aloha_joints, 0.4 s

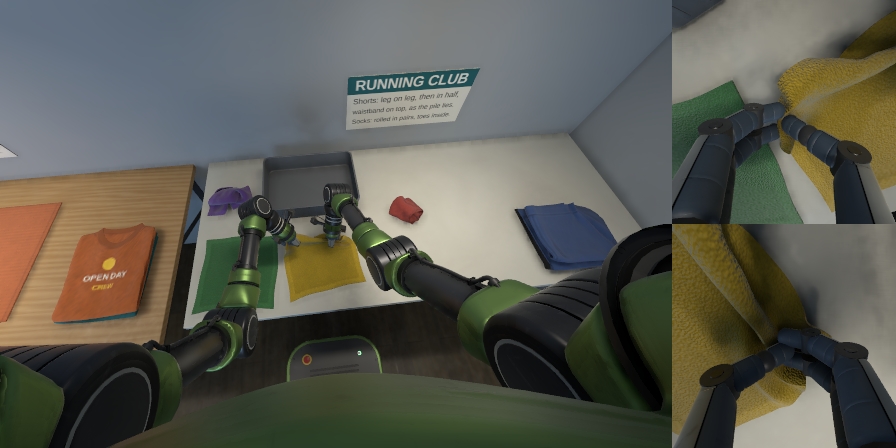R joints -17 29 43 20 -100 36, 544 -50 814, 8 -4 -100, 94 -34 9, 0, tips 0 0 137, 12 3 141, -12 3 141. L joints -5 11 78 35 -99 64, 526 123 859, 14 0 -99, -50 -86 -7, 0, tips 0 6 141, 12 -8 144, -12 -9 144. Torso joints 752. Base. Camera 100 -7 1739, 48 -5 -88, -11 -99 0
[-0.081, 0.192, 1.355, 0.616, -1.720, 1.123, 0.00, 0.000, 0.006, 0.141, 0.012, -0.008, 0.144, -0.012, -0.009, 0.144, -0.294, 0.514, 0.745, 0.351, -1.753, 0.620, 0.00, 0.000, 0.000, 0.137, 0.012, 0.003, 0.141, -0.012, 0.003, 0.141, 0.752, 0.000, 0.000, 0.000]

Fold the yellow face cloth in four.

[-0.081, 0.192, 1.355, 0.616, -1.720, 1.123, 0.00, 0.000, -0.015, 0.128, 0.012, 0.011, 0.134, -0.012, 0.011, 0.134, -0.299, 0.491, 0.782, 0.349, -1.754, 0.627, 0.00, 0.000, 0.014, 0.130, 0.012, -0.011, 0.135, -0.012, -0.011, 0.135, 0.752, 0.000, 0.000, 0.000]
